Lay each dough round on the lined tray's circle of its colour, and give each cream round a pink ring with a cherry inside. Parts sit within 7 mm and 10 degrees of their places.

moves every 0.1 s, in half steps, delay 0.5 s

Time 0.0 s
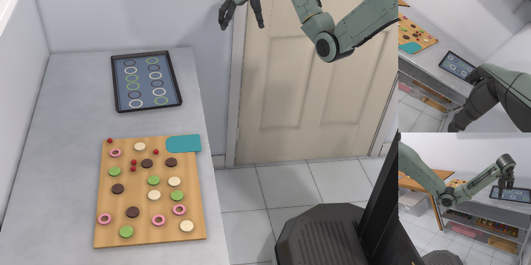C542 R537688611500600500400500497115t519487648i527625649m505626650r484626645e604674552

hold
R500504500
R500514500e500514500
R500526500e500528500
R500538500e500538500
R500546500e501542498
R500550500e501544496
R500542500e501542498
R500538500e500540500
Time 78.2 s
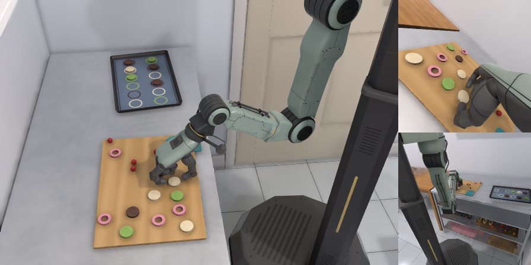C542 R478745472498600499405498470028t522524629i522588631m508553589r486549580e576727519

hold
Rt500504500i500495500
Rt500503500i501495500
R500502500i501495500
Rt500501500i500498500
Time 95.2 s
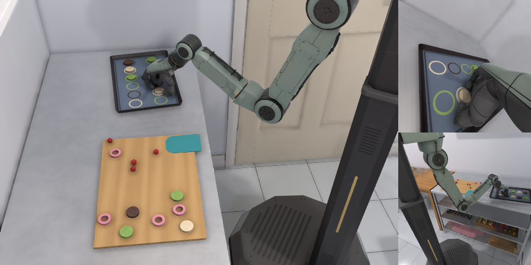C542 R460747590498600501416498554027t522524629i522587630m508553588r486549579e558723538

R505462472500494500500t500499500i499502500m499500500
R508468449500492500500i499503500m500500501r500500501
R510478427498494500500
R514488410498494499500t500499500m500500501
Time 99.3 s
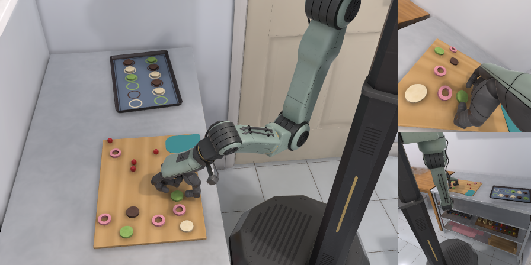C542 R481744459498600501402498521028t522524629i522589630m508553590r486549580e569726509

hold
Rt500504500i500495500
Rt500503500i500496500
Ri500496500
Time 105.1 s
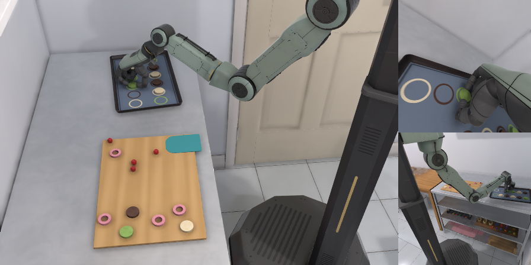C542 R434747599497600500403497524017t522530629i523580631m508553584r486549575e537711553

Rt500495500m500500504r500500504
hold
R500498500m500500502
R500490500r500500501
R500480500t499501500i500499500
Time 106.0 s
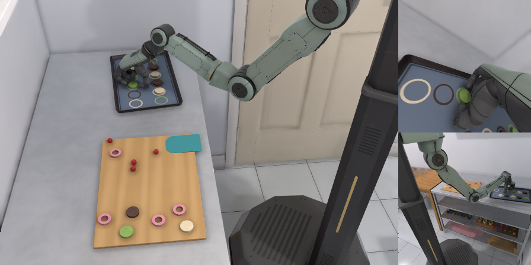C542 R434746599497600500403497524029t522522629i522587630m508552589r486549579e537711553

R507478428500494500500
R508486409500494500500
R509494399500496498500
R509500397500496498500
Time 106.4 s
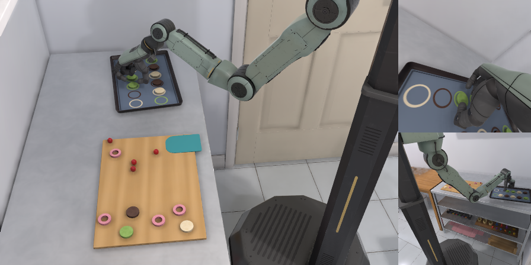C542 R434739595497600500403497523026t522524629i522586630m508552589r486548579e536711552

R509500397500494500500
R511500396498494500500
R511500396498496499500
R509502397500496498500
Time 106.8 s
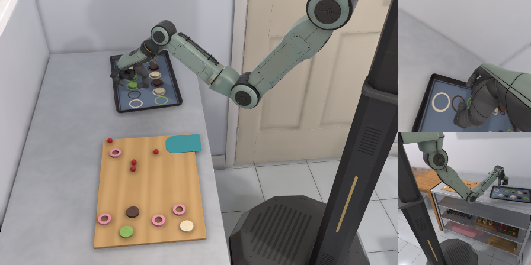C542 R436735576497600501402497520027t522524629i522589630m508552589r486549580e540715543

R509502397500494500500
R509500397498494500500
R509500397498496499500
R509500397498496499500
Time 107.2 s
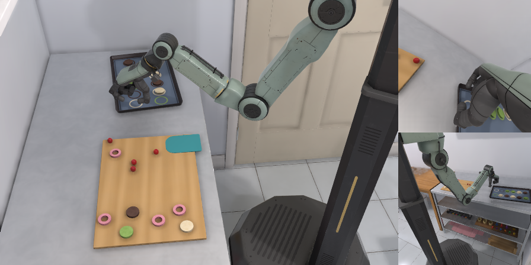C542 R439735553497600501401497516027t522524629i522589630m508552589r486549580e544719534

R511500396498494500500
R511500396500494500500
R509500399
R509500399498496500500
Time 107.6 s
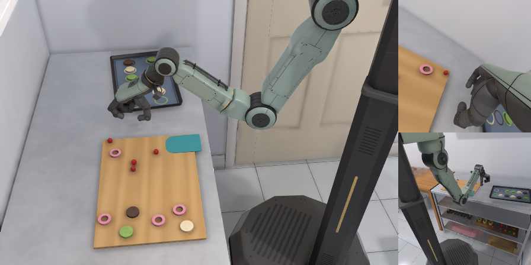C542 R441736529497600501401497513027t522524629i522589630m508552589r486549580e548721526

R509500397498494500500
R509498397
R511498396500496498500
R511500396500494498500
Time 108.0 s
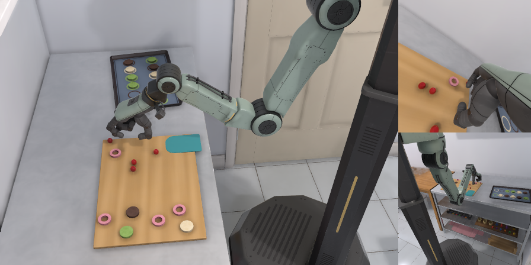C542 R443736506497600501400497509027t522524629i522589630m508552589r486549580e549721518

R509500397498494500500
R509500397498494500500
R511500398
R510502409500496500500
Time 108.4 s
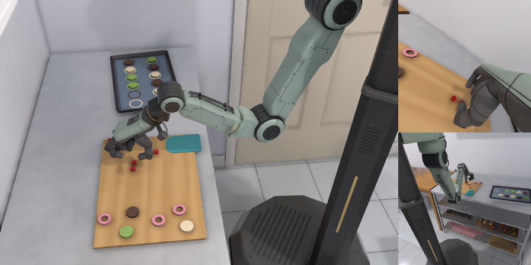C542 R446735483498600501400498506027t522524629i522589630m508552589r486549580e549720511

R508506424500494500500
R506508441
R504510458498496500500
R502510475
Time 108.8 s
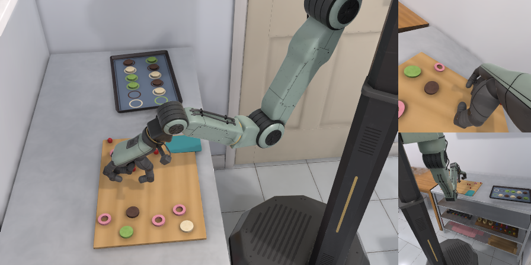C542 R448736459498600500400498502027t522524629i522589630m508552589r486549580e546718501

R501512489
hold
hold
R500500500
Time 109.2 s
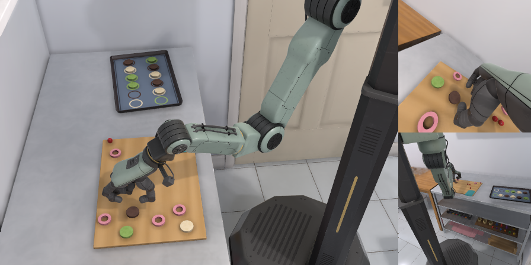C542 R450737445498600501400498499027t522524629i522589630m508552589r486549580e545716495

R500500500
R500502500
R500518500
R500536502
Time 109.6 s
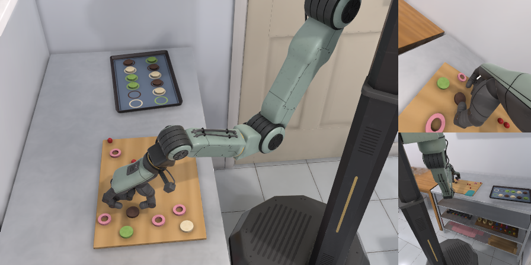C542 R450739444498600500400498499027t522524629i522589630m508552589r486549580e546716495

R500532502
R500520500
R500510500
hold
Rt500502500i500498500
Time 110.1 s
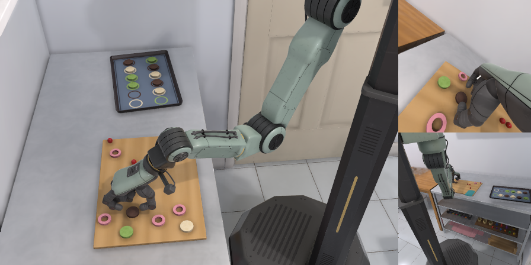C542 R450742444498600500400498499027t522524629i522589630m508552589r486549580e546716496

Rt500505500i500495500
hold
Rt500504500i500495500
Ri500495500
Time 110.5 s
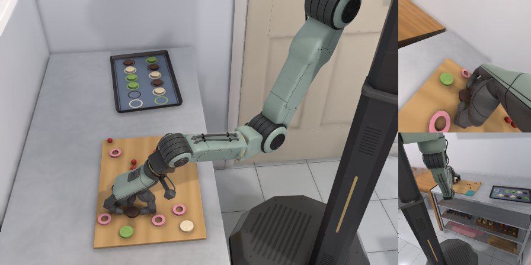C542 R450746444498600500400498499027t522524629i522589630m508552589r486549580e548717496

Rt500502500
Rt500502500i500495500
Rt500499500i500499500m500500499r500500499
Rm500500498r500500498
R502498500m500500497r500500497
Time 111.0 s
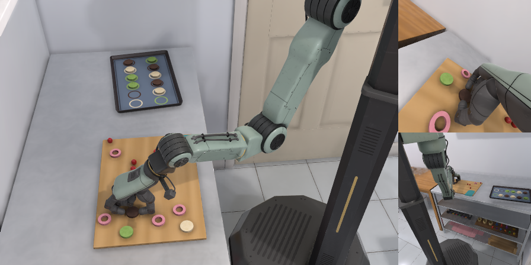C542 R450746444498600500400498499020t522529628i523583630m508552589r486549580e548717496

R502492500t500502500i500499500m500500497r500500497
R500482502i500498500
R499474504
R498468517m500500499
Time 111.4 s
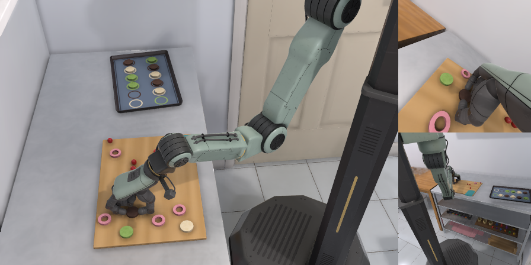C542 R450746444498600500400498499018t522529628i523580630m508552589r486549579e548717496

R496466532
R495472555
R494480574
R492490589
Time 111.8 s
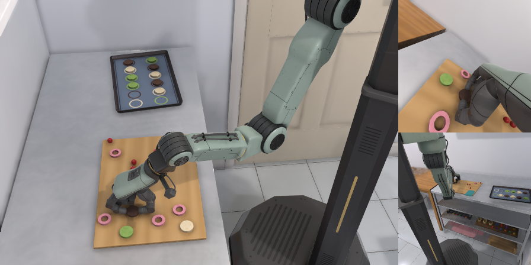C542 R450743444498600500400498499017t522530629i523580631m508552586r486549576e547716496

R492496597
R491500603
R491500603500502500500
R491500603
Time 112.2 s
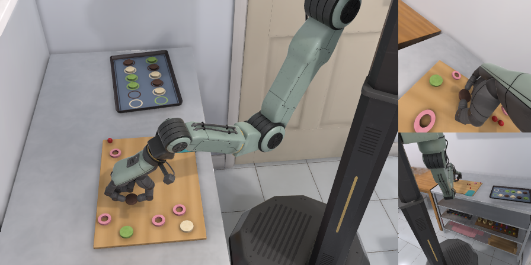C542 R449736454497600500400497498017t522530629i523580631m508552585r486549576e547718501

R491500603
R491500601
R491500601
R491500603
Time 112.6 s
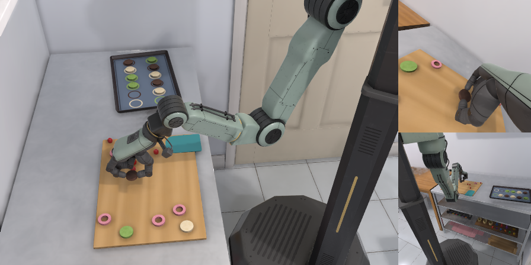C542 R447736476497600500400497499017t522530629i523580631m508552585r486549576e549720510

R491500603502502500500
R491500601
R491500601
R491500603
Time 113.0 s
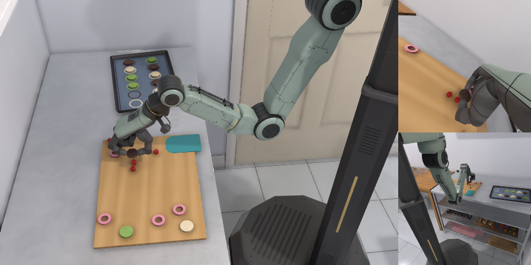C542 R445736499497600499400497499017t522530629i523579631m508552585r486549576e550721518

R491500603
R491500603500502500500
R491500601
R491500601
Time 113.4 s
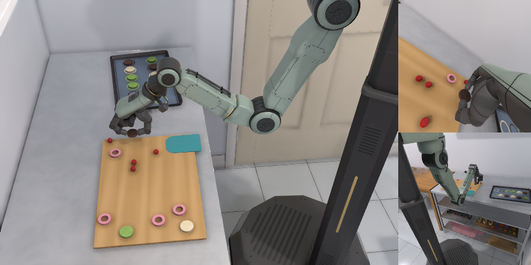C542 R442736522498600500400498500017t522530629i523579631m508552585r486549576e548721526

R491500601
R491498603
R491500601
R492506591
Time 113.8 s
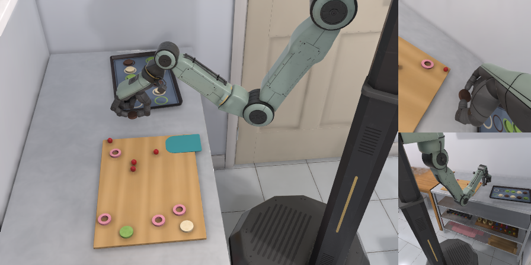C542 R440736545498600499400498500016t522530629i523579631m508552585r486549576e545719534

R494512576502502501500
R495518555
R499522535
R499518519
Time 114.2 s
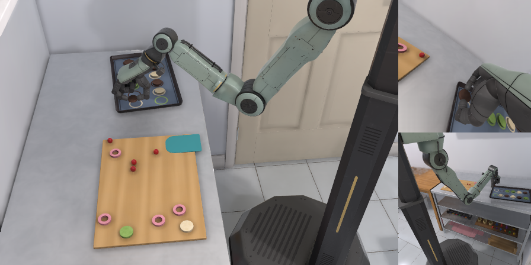C542 R438736568498600499400498500016t522530629i523579631m508552585r486549576e540715544

R500514506500502500500
Ri500498499
R500502500
hold
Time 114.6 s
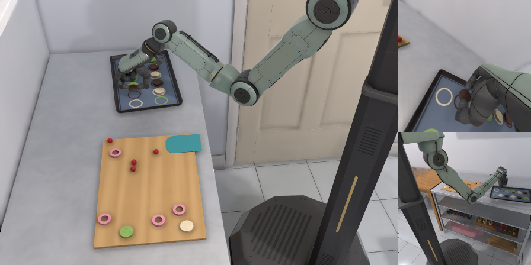C542 R436739583498600500400498501016t522530629i523579631m508552585r486549576e538713550

hold
R500514498
R499528496
R501526498
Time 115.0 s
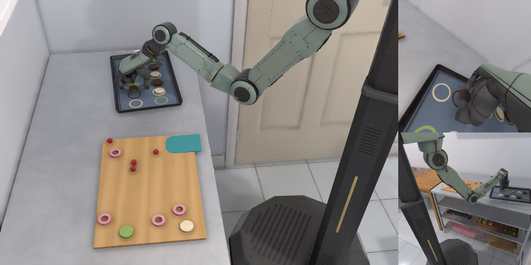C542 R436742585498600500400498502016t522530629i523579630m508552585r486549576e539713550

R502516500
R500510500i500499500
R500504500t500499500i500501500
hold
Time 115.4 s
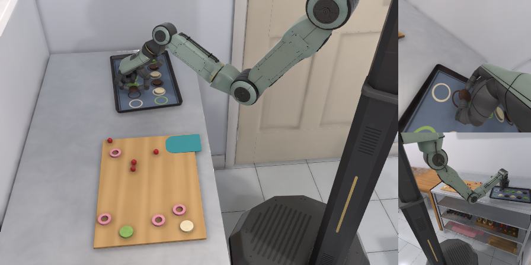C542 R436744585498600500400498502016t522530629i523579630m508552585r486549576e539713549

Rt500498500i500501500
Ri500502500
Rt500496500i500504500
Rt500494501i499507500m500500501r500500501
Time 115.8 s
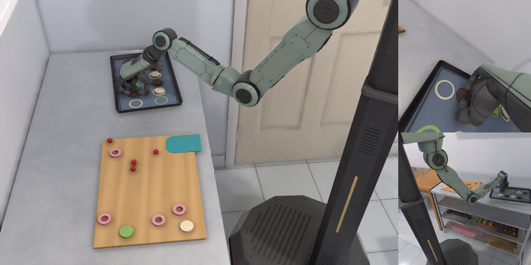C542 R436747585498600500400498502016t522530629i523579630m508552585r486549576e540714549

Rt500496500i499505500m500500503r500500502
Rm500500504r500500503
R500500500
R500496500r500500502
R500490500m500500501
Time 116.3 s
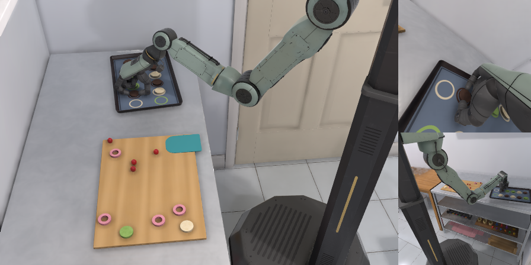C542 R436747585498600500400498502022t522527628i523583630m508552585r486549576e540714549

R500480500t500501500
R501472496t500500501i500502500
R504466484
R511462470t500499500
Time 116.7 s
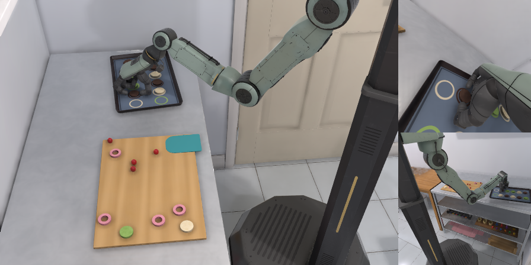C542 R436747585498600500400498502027t522524628i522587630m508552589r486549579e540714549

R518468448
R523478428
R529488412
R533496401
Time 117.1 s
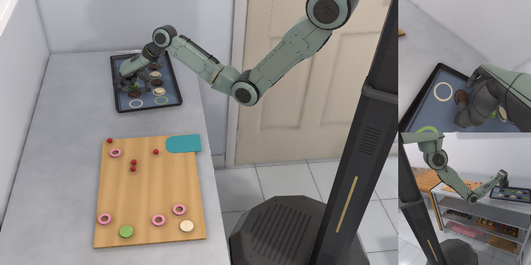C542 R436742584497600500400497502027t522524629i522588630m508552590r486549580e539714549

R534500397
R534500397
R532500397
R532500397
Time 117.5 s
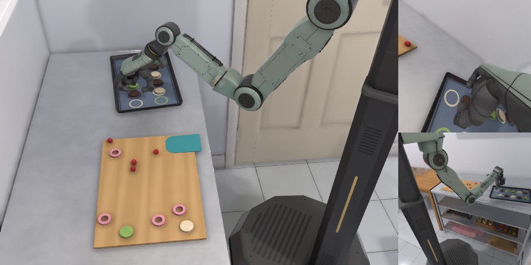C542 R440736574497600500400497502028t522524629i522588630m508552590r486549580e542716544

R534500399
R534500399
R534500397
R534500397
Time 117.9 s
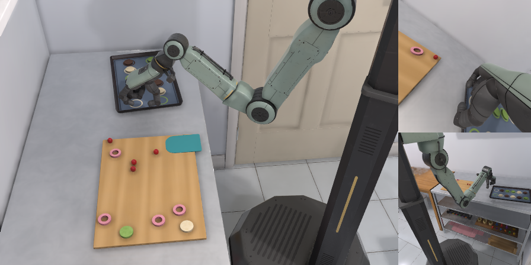C542 R449735548497600500400497502028t522524629i522589630m508552590r486549580e554723531

R534502399
R534502399
R532500397
R532500399
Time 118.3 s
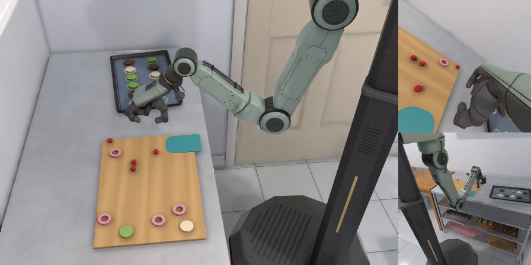C542 R456735525497600500400497502028t522524629i522589630m508552590r486549580e562725524

R534500399
R534500397
R534500397
R534500399
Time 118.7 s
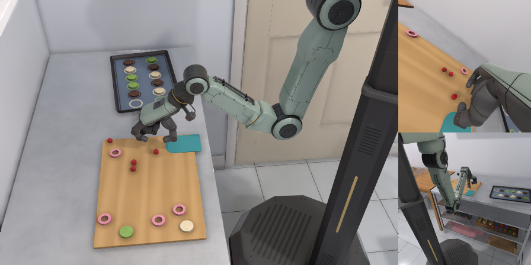C542 R464735502497600500400497502028t522524629i522589630m508552590r486549580e567726519

R534500399
R532500397
R532500397
R533500401
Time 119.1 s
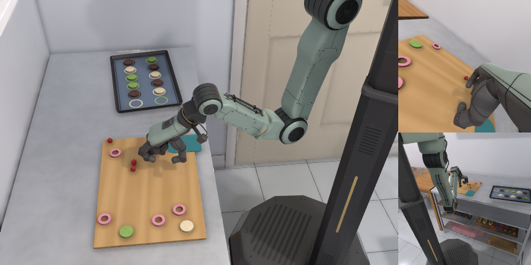C542 R472735479497600500400497502028t522524629i522589630m508552590r486549580e568726514

R531502410
R526504423
R518508442
R512510460
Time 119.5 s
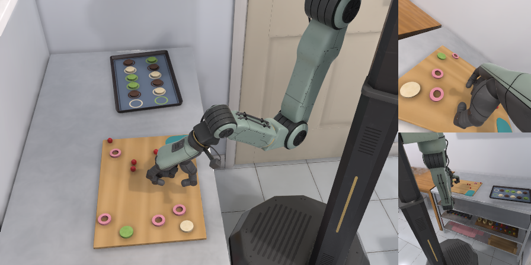C542 R480736456497600500400497502028t522524629i522589630m508552590r486549580e566725506

R508512475
R505512486
hold
hold
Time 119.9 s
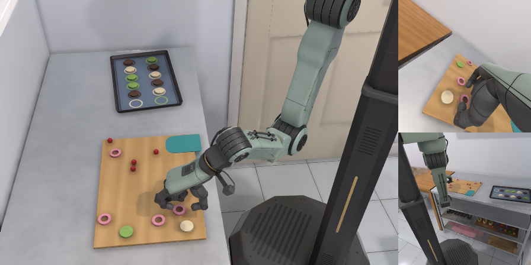C542 R487736437497600500400497502028t522524629i522589630m508552590r486549580e565723498

hold
hold
R500520500
R500538500
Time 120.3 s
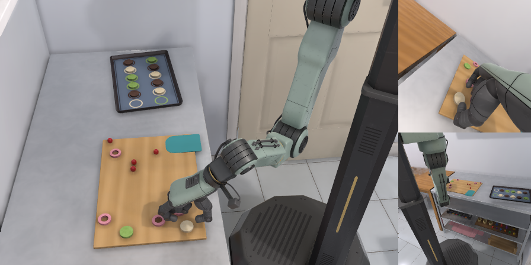C542 R488739432497600500400497502028t522524629i522589630m508552590r486549580e565722497

R499534502
R500520502
R500510500
hold
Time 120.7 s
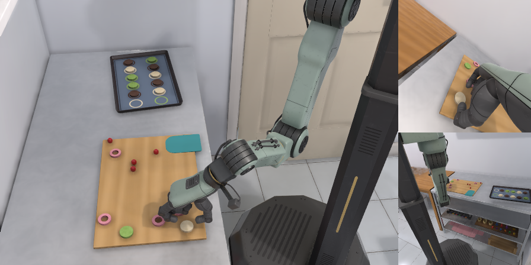C542 R488739432497600500400497502028t522524629i522589630m508552590r486549580e566723497

hold
Rt501502500i500499500
Rt500505500i500496500
hold
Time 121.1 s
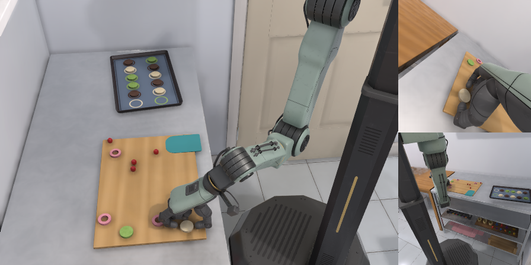C542 R488746432498600500400498502028t522524628i522588630m508552590r486549580e567723499

Rt500504501i500496501
Rt500503501i500496501
Ri500496500
Rt501503500i501495500
Ri501495500
